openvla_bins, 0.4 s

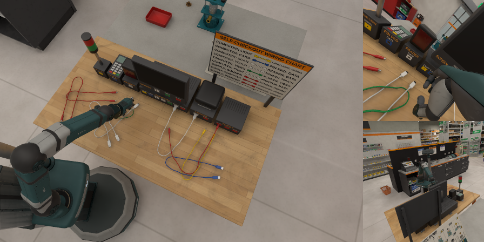R -295 -62 1248, -1 33 94, 57 -78 28, 13, tips 17 27 106, 18 66 108, 6 44 75. Base. Camera 2088, 0 -35 -94

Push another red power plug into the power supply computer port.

128 128 128 128 128 128 34 128 128 128 128 128 128 128 128 128 128 128 165
